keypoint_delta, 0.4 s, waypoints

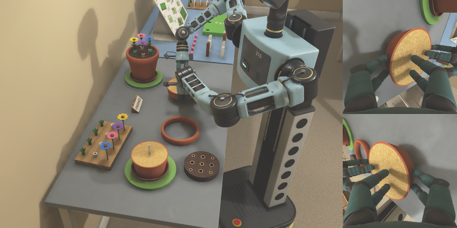R 58 960 1469, 1 79 -61, 0 61 79, 47, tips 18 -30 131, 19 33 131, -19 33 131, -19 -30 131. L 59 960 1361, -1 79 61, -1 -61 79, 46, tips 19 30 131, 19 -33 131, -19 -32 131, -19 30 131. Base. Camera 1038, 0 63 78, 100 0 0

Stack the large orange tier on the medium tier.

R450460400500509512500491488t500500500i500494500m500493499r500500500 L450460410501509488499491512t500500500i500506499m500506500r500500500 B500500500
